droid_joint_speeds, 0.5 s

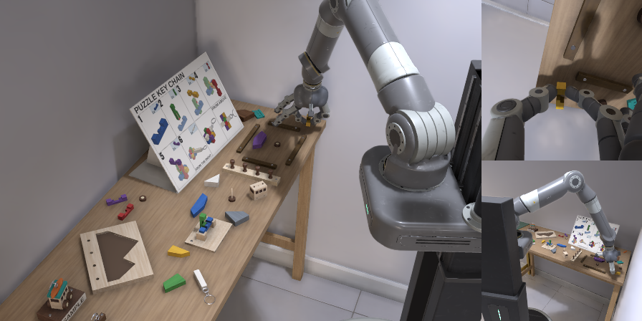R joints 67 56 -6 91 -10 19 -65, 242 -645 46, -1 -30 -95, 100 -10 2, 11, tips 0 -19 175, 30 110 168, 0 15 178, -30 110 168. Torso joints 870. Base. Camera 408 1078 1164, 3 -80 -60, -100 -4 0

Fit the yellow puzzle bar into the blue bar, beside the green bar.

[-0.38, -0.12, -0.23, 0.19, 0.27, 0.14, 0.63, 1.00, 0.000, 0.003, -0.001, 0.000, -0.018, 0.011, 0.000, -0.010, -0.003, 0.000, -0.016, 0.010, 0.000, 0.000, 0.000, 0.000]
